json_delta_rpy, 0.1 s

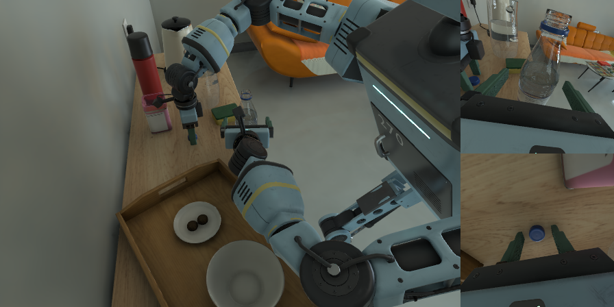R 570 -351 15, 0 1 -100, 4 -100 -1, 56. L 406 -256 111, -21 -95 -25, -98 22 0, 110. Camera 548 367 615, -10 -71 -70, -98 19 -5

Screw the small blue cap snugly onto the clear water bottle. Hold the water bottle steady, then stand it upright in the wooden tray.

{"left": {"position": {"x": -0.4, "y": -1.0, "z": -0.1}}}
